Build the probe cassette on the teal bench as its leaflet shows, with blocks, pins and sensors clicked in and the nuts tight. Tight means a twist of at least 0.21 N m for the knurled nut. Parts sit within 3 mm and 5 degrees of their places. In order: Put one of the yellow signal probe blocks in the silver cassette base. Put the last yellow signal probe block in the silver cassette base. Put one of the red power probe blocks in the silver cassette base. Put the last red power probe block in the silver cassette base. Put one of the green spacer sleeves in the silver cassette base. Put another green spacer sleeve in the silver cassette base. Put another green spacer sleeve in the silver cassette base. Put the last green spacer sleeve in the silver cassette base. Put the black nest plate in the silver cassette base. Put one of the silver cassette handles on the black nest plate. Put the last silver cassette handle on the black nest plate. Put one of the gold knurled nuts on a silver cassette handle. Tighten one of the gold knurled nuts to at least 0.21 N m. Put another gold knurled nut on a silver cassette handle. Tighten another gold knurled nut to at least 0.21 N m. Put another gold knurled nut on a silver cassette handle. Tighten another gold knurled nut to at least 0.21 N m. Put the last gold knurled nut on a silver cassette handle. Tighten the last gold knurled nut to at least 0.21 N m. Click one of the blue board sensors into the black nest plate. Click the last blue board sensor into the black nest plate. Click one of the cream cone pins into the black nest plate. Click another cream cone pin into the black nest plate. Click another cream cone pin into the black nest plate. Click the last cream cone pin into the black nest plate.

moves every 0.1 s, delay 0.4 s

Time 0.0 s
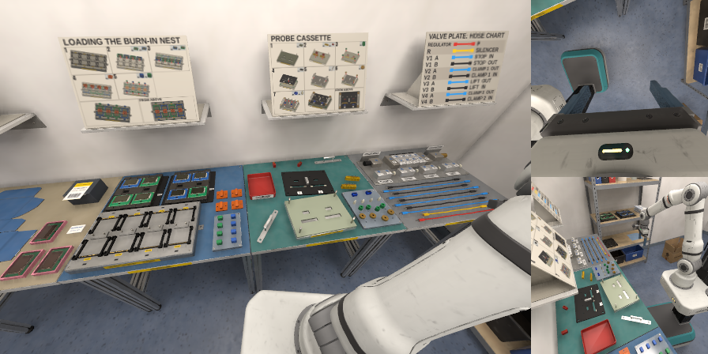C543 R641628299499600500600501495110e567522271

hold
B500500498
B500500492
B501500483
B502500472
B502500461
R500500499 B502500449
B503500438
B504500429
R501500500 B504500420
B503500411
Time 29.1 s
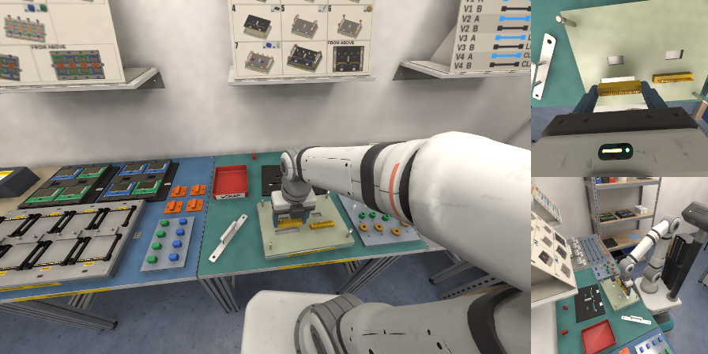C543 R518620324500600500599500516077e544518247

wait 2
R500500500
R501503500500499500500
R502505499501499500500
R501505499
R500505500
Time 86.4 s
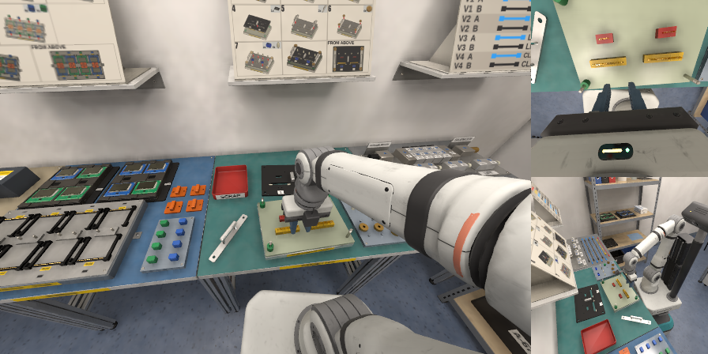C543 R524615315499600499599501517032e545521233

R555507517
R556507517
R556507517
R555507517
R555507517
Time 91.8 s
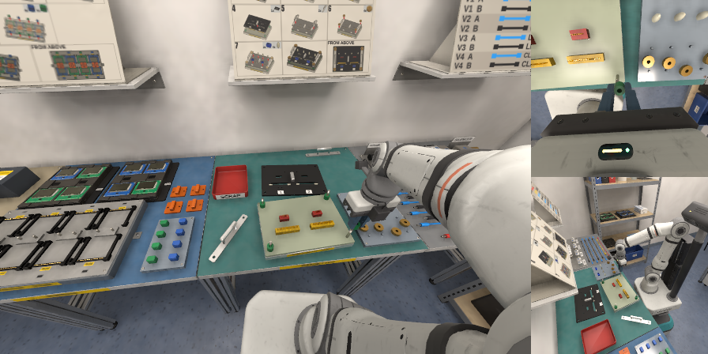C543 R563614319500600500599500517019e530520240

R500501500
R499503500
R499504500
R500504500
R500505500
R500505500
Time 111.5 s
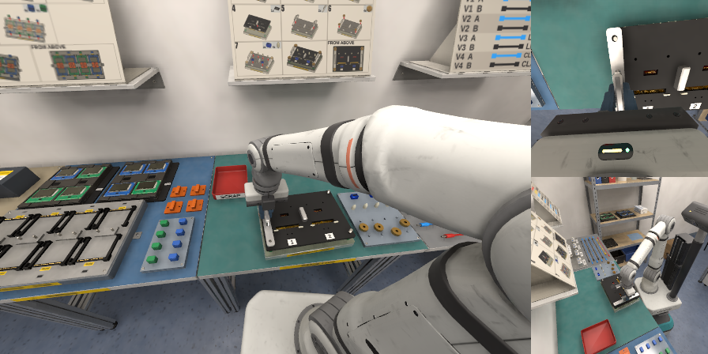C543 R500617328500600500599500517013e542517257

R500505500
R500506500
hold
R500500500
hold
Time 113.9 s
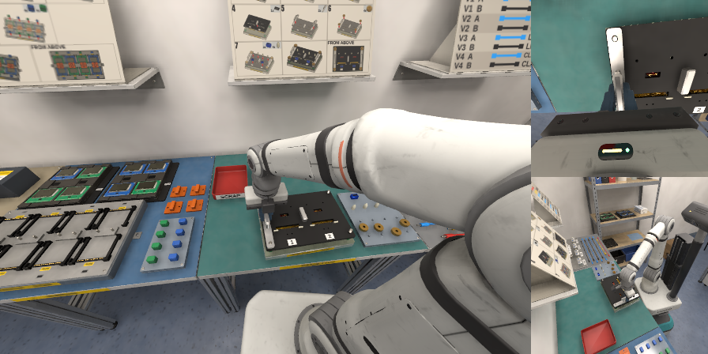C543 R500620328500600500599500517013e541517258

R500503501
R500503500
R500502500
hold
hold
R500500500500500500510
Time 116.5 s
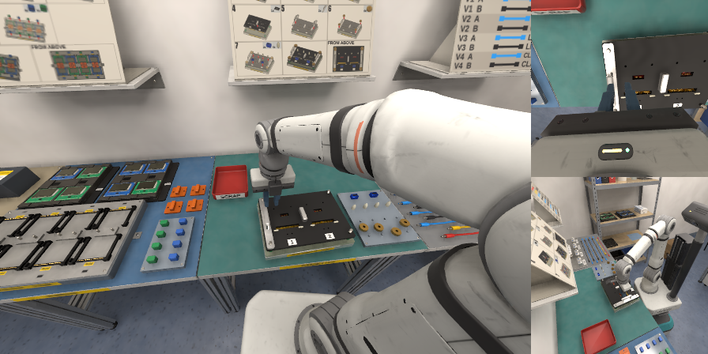C543 R504609334499600500598501518019e541517257

R532507547501477500500
R532507547501478499500
R532507547501478499500
R532506547501477499500
R532507547501477499500
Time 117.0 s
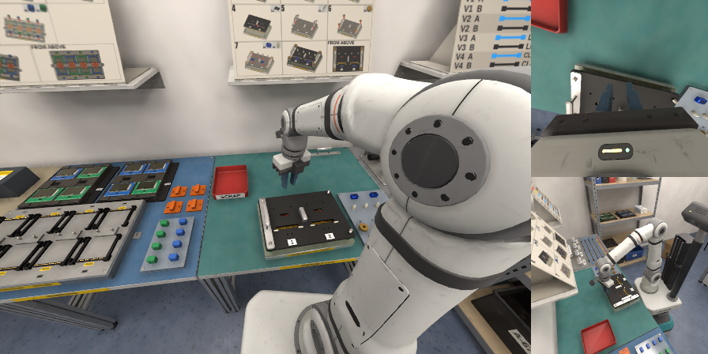C543 R520612359499600499586501552024e536518276

R532507547501477499500
R532507547500478500500
R532507547500478500500
R531507547501478499500
R531507547501477499500
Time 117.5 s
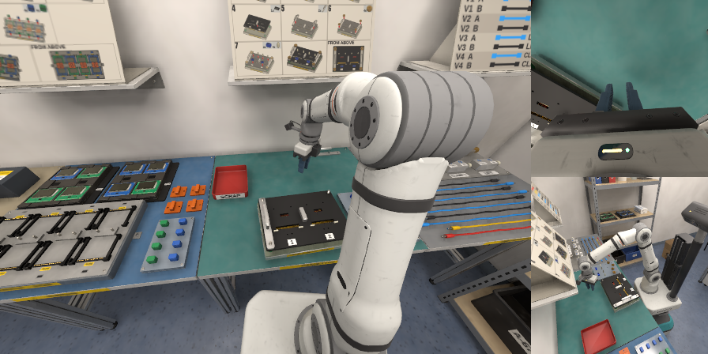C543 R537616384499600499558501581024e539524298

R531506546501477500500
R531507546501479500500
R530507545501480500500
R528507541501484500500
R524506536501489500500
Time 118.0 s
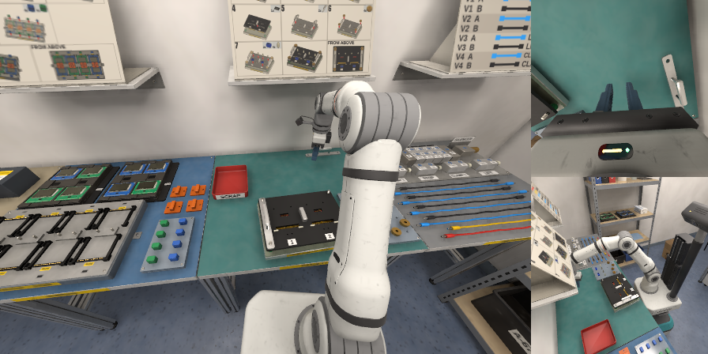C543 R553619409500600499521501598024e545537321

R519505529501495499500
R515506522500498499500
R510506514
R506505508
R502502504
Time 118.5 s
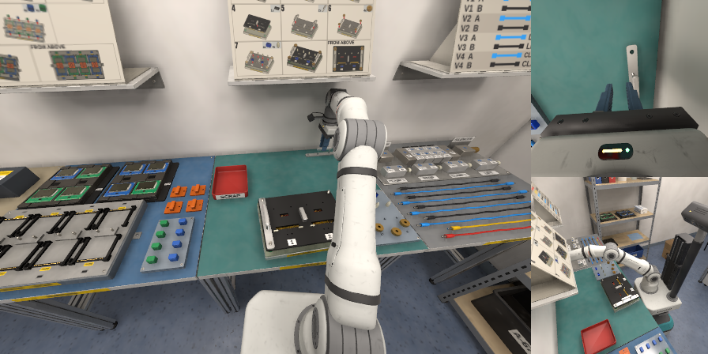C543 R568622432499600499489501599024e553559341

hold
hold
hold
hold
hold
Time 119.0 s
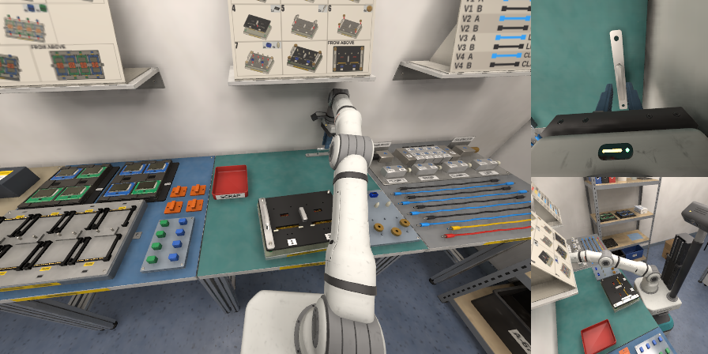C543 R573625439500600499487501599024e556571349

R500506500500499500500
R499513501
R499519501
R500520500
R500516500
R500511500
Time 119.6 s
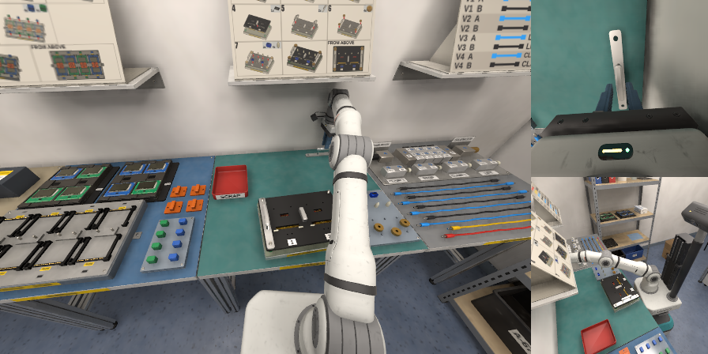C543 R573626439500600499487501599024e556571349

hold
R500501500
hold
R500500500500500500476
hold
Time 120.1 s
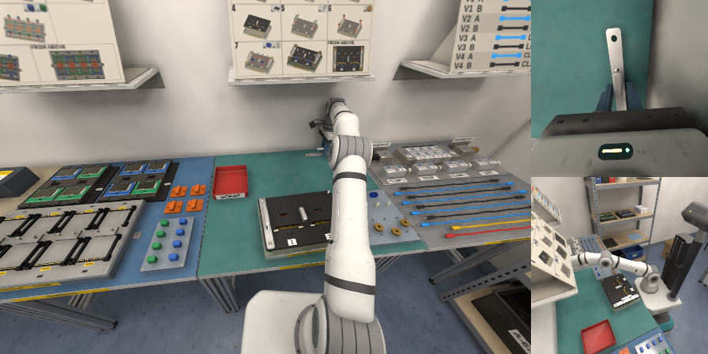C543 R572635439500600499486501599024e556572349

hold
hold
hold
hold
hold
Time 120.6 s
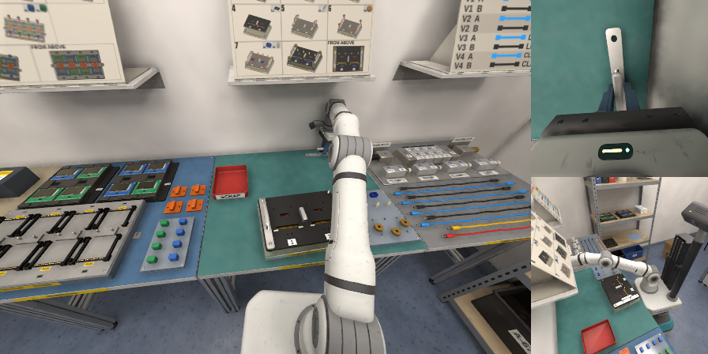C543 R572635440500600499486501599013e556572349

hold
R500493499
R500485498
R499475491500502500500
R497470481500505500500
R495469466500512500500
R494474454500520500500
R493481447500525500500
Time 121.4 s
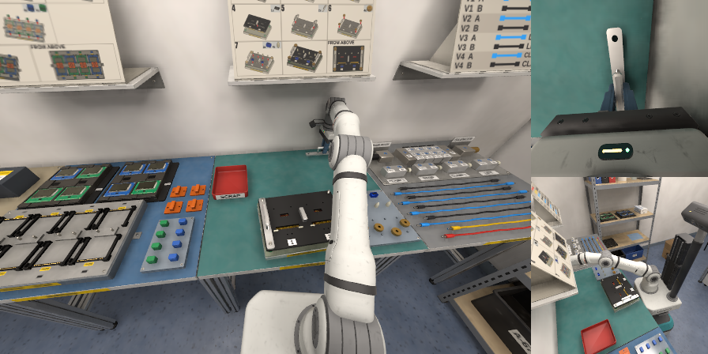C543 R572632439500600499486501599013e556571348

R492487445499527500500
R492491445499528500500
R492493445499528501500
R492494444499528501500
R492495444499527500500
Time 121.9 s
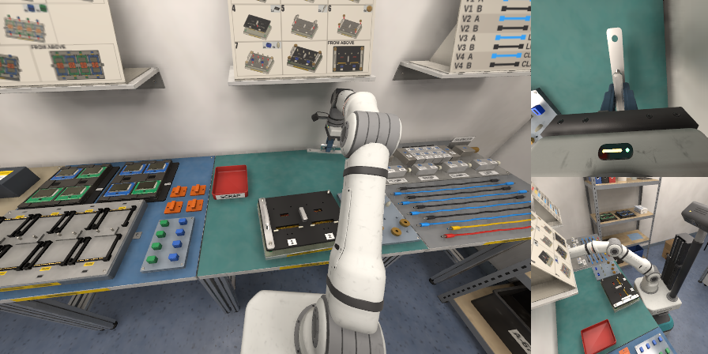C543 R570619421500600500513500599013e553547331

R492495444499527500500
R492494444499528500500
R492494444499528500500
R492494444500528500500
R492495445500527500500
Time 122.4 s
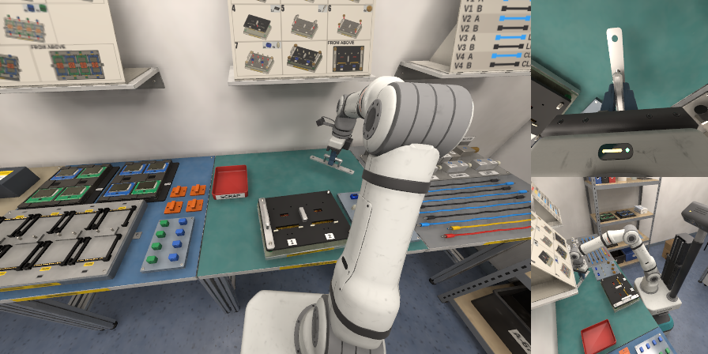C543 R566616391499600500560501580013e549528305

R492495446499526500500
R493495451499521500500
R494496457499515501500
R495498465499508501500
R497501474499504500500
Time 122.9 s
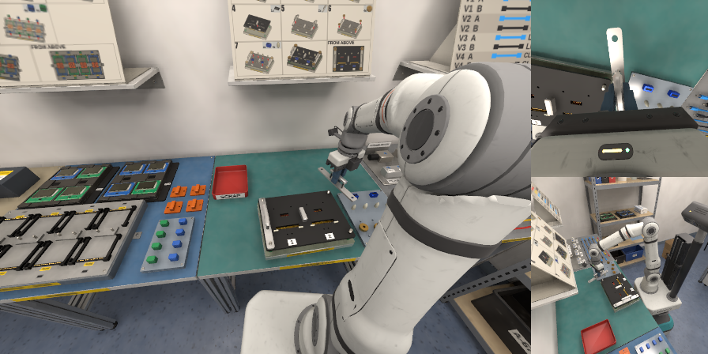C543 R562614361500600501591500540013e543519278

R498504484
R499505493
R500503498
R500501500
hold
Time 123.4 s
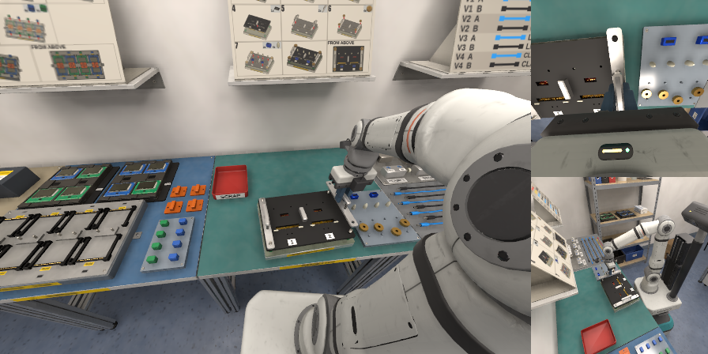C543 R559613340499600500599501517013e538517259

hold
R500501500
R500503500501500500500
R500505500
R500504500
R500504500
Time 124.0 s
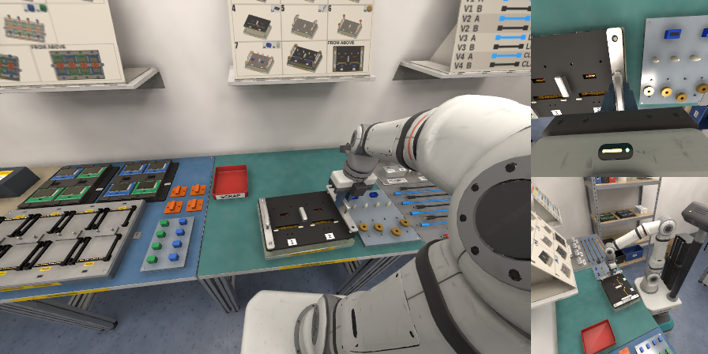C543 R559615338499600499599501517013e538517258

R500504500
R500505500
R500505500
R500505500
R500505500
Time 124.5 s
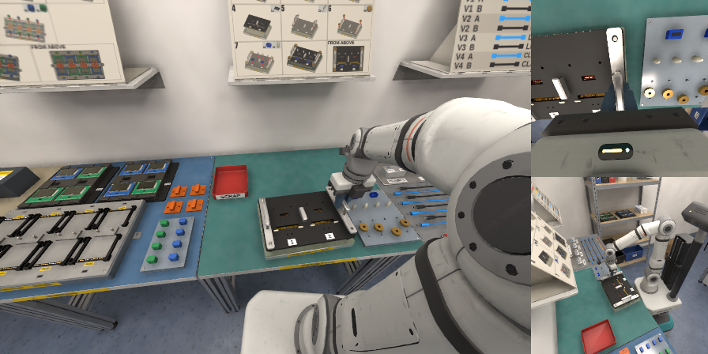C543 R559617338499600500599501517013e538517258

R500505500
R500506500
R500505500
hold
hold
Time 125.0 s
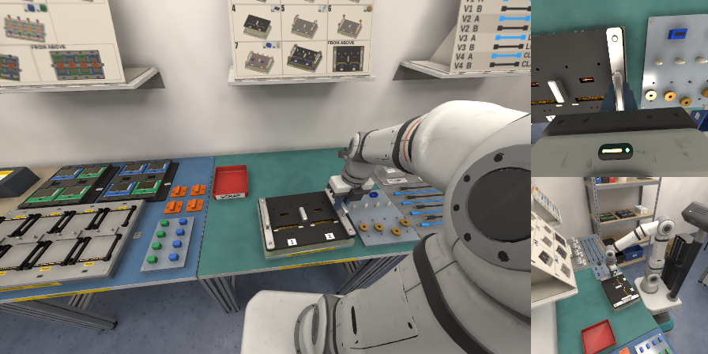C543 R559619338499600500599501517013e539517260

R500500500
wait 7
R500500500500500500510
R500500500500500500506
hold
hold
hold
hold
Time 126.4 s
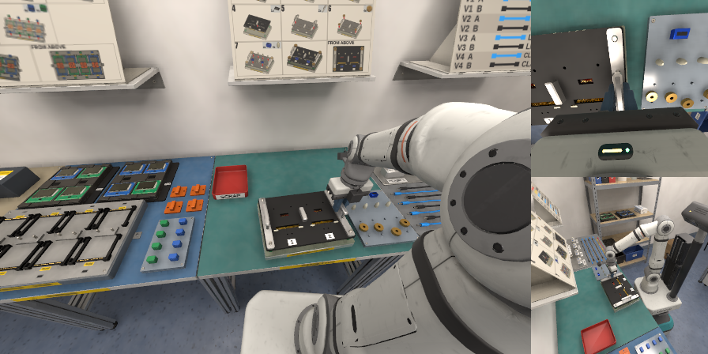C543 R559621338499600500599501517013e539517260

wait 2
R500493500
R500484500
R500475499
R502471499
R509475496500498500500
R517485491500494500521
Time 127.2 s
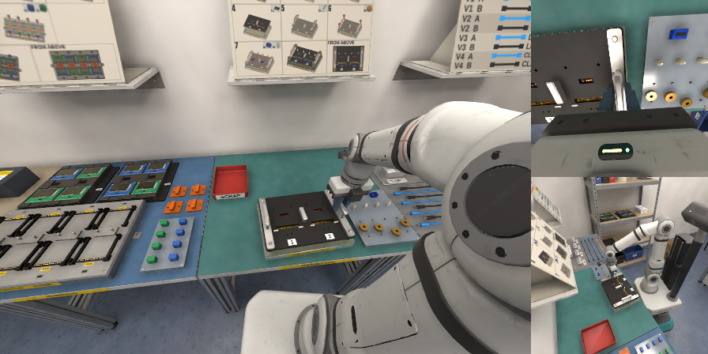C543 R559619338499600500599500517019e539517260

R526496487500489500500
R531505485500484500500
R532513485499481499500
R529520485499480499500
R522527489500480499500
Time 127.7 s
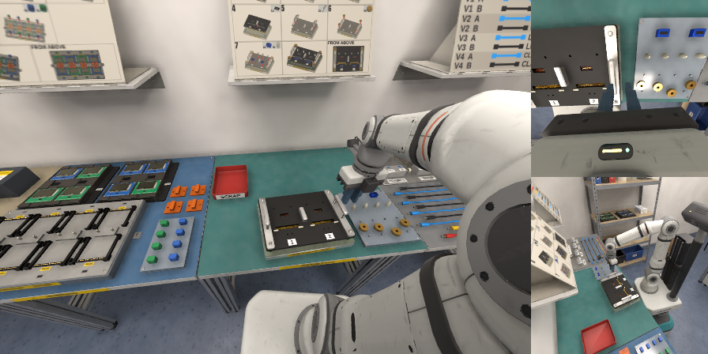C543 R564608336499600501597501522025e537517254

R515532492500482499500
R509532495499486499500
R505527498500490499500
R502519499500495500500
R500511500
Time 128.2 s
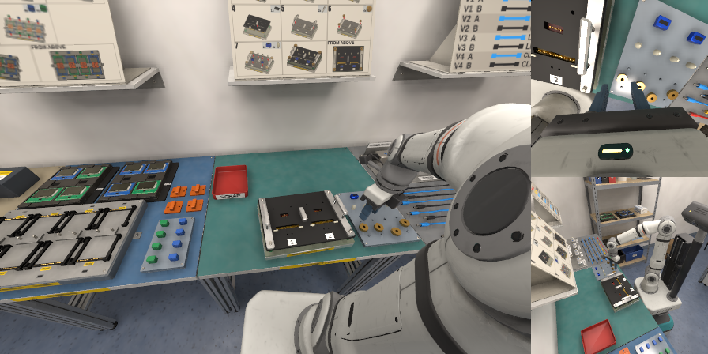C543 R578618329499600500584501554040e537517257

R500506500
hold
hold
hold
R499505500
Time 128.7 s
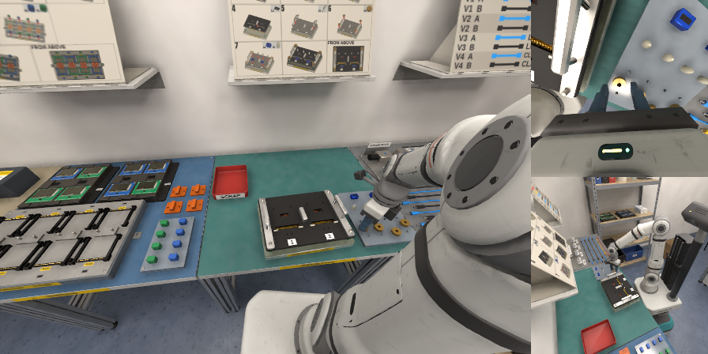C543 R580629328499600500577501564040e541517264

R499510500
R500511501
R500509500
R500505500
hold
hold
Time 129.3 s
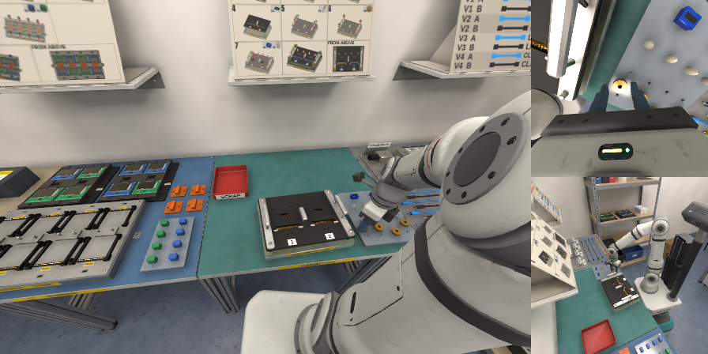C543 R580631328499600500577501564040e542517265

R500500500500500500460
hold
hold
hold
hold
hold
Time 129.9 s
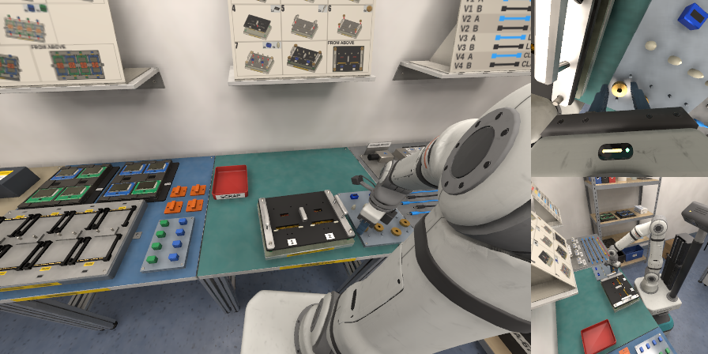C543 R580633328499600500577501564038e543517267

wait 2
R500495500
R500489500
R499481500
R498474500500498500500
R494463502500491500500
R488457503500483500500
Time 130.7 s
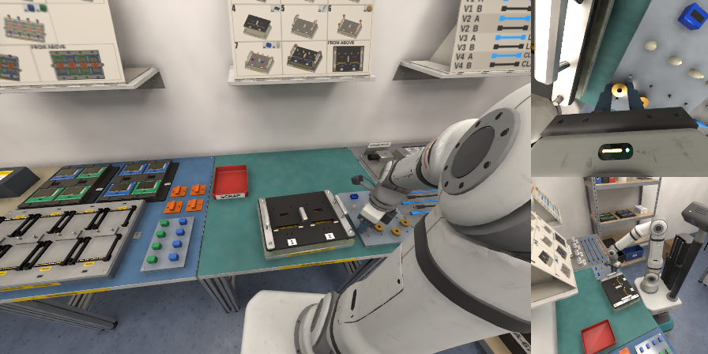C543 R580633328499600500577501564026e542517266

R477460505500475500500
R466469508500470500500
R455483511500466501500
R448495513499463501500
R445501514500462501500
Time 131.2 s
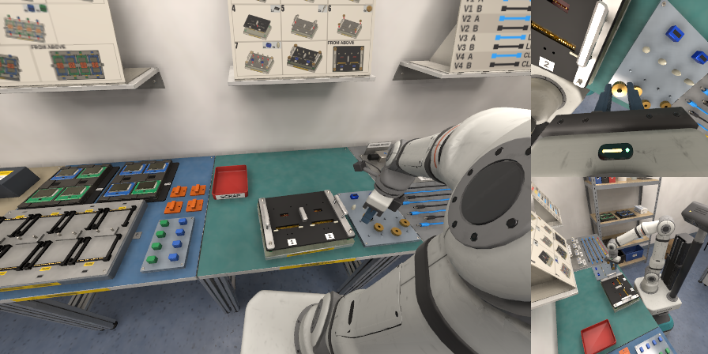C543 R578620329500600500571500570026e537517257

R444503514500461501500
R443503513500461501500
R443504514500462501500
R443504514500462501500
R444503514500462501500
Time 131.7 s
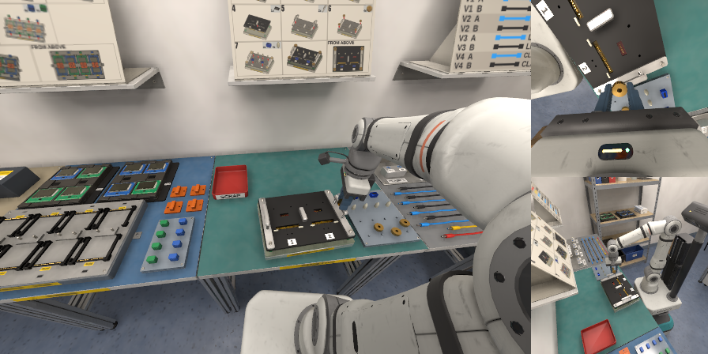C543 R554609334500600499513501599026e537518250

R444504514500462501500
R445504513500463501500
R450506512500469501500
R457507511500477501500
R466508509500486501500
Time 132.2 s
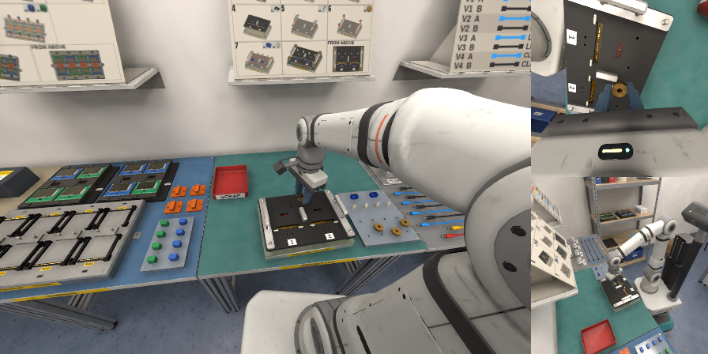C543 R525610341501600499446501584026e540517257

R473509507500493501500
R483510504
R492508502
R497504500
R499501500
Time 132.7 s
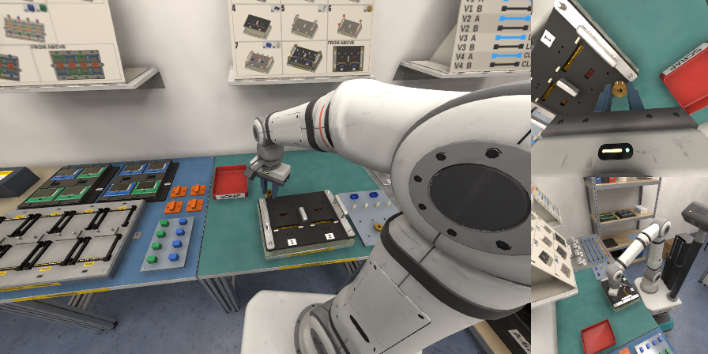C543 R501613346501600499413501549026e535518270

hold
hold
R501501500
R501504500
R500505500501500500500
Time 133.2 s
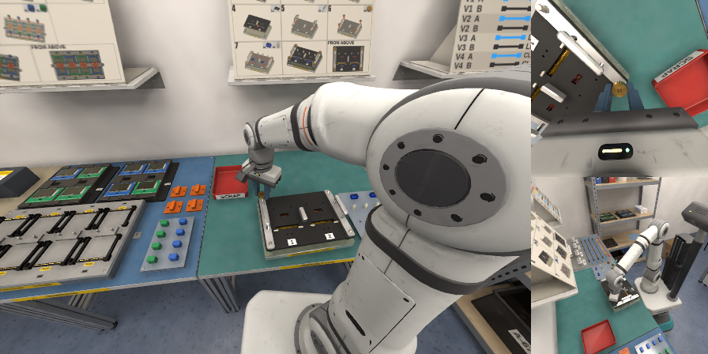C543 R496616347500600499412501547026e533518273

R500505500
R500504500
R500505500
R500506500
R500506500
R500504500
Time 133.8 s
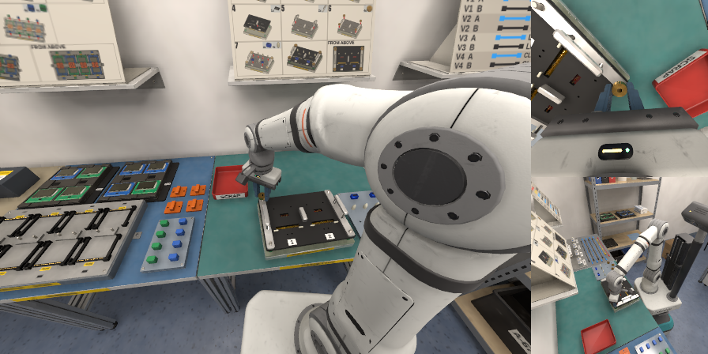C543 R496618348500600500412500547026e533518273

hold
hold
R500502500500521500500
R500502500500543500500
R500503500500553500500
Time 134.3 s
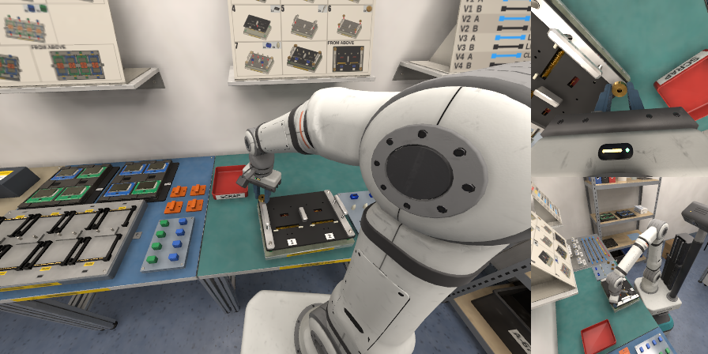C543 R496620348500600500412500547026e532518275

R500503500500553500500
R500503500500553500500
R500503500500554500500
R500503500500554500500
R500503500500554500500
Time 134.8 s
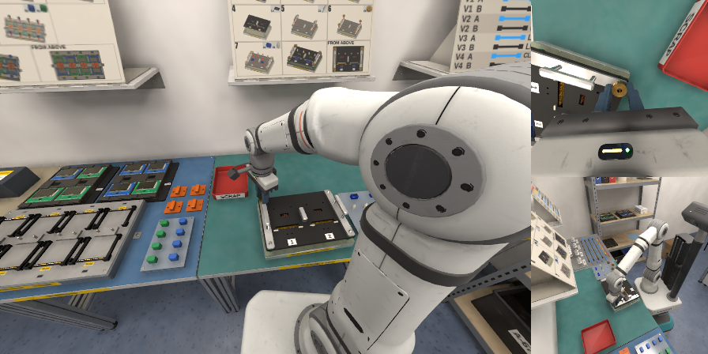C543 R496620348501600500452501588026e532518275

R500503500501554500500
R500503500501554500500
R500503500500553501500
R500503500500553501500
R500503500500554500500
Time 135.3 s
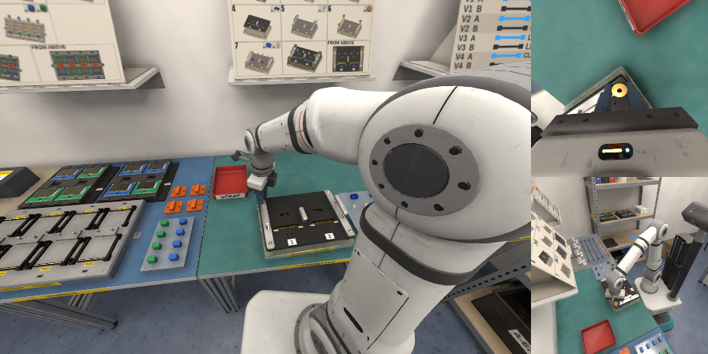C543 R496620348501600499545500589026e532518275

R500503500500554500500
R500503500500554500500
R500503500500554500500
R500503500500553500500
R500503500500553500500
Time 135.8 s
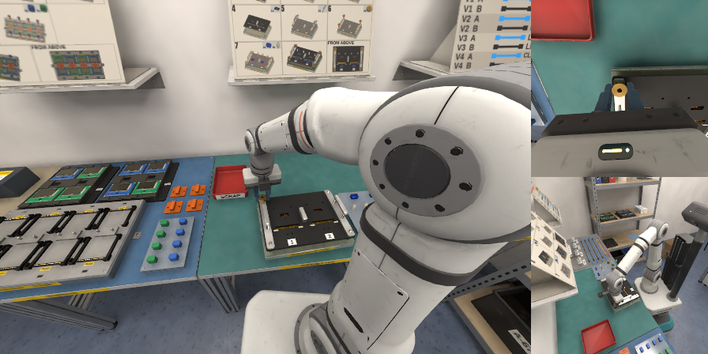C543 R496620348500600500597500523026e532518275

R500503500500554500500
R500503500500554500500
R500503500501554500500
R500503500501554500500
R500503500500554500500
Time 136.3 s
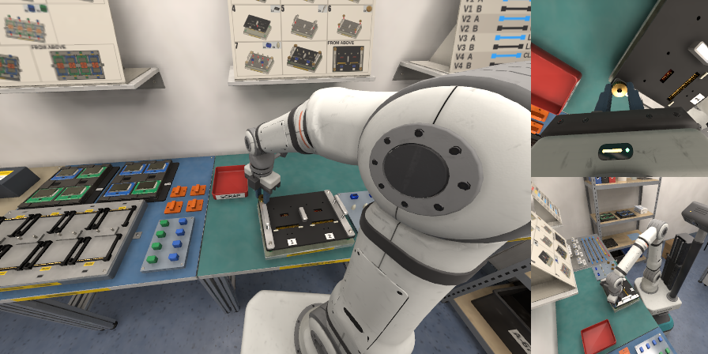C543 R496620348501600499574499433026e532518275

R500503500500553500500
R500503500500553500500
R500503500500550500510
R500503500501531500508
R500503500501506500500
